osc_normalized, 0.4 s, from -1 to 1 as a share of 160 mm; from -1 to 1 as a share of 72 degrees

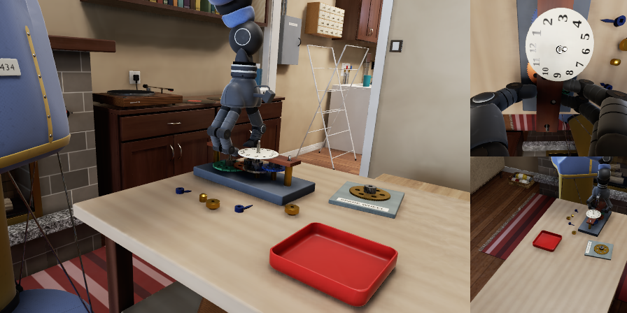R 721 -1 68, -1 -2 -100, -54 -84 3, 37, tips 0 -29 158, 15 30 160, -15 30 160. Camera 845 -823 278, -15 95 -26, 98 17 4

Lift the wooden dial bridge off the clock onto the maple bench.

[0.002, -0.001, 0.016, 0.000, 0.000, 0.000, 0.73, 0.000, 0.067, -0.039, 0.000, -0.050, -0.025, 0.000, -0.053, -0.027]
